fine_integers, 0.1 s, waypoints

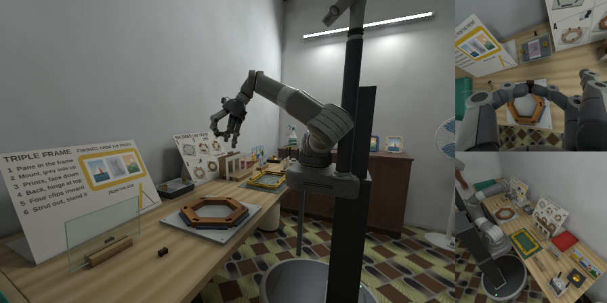R 438 273 288, 51 28 -81, -18 -89 -42, 5, tips 0 -17 158, 30 100 174, 0 11 160, -30 103 173. Base. Camera -61 1073 361, 48 -86 -16, -87 -49 0
43836,27261,28769,-26482,4028,-6909,480,0,-1702,15834,3034,10048,17431,0,1107,16043,-3034,10295,17339,0,0,0

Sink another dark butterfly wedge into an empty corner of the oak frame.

41952,32943,25411,-26629,2925,-6004,76,0,-1099,15507,3034,10154,17349,0,195,15526,-3034,10887,16969,17,3,-3
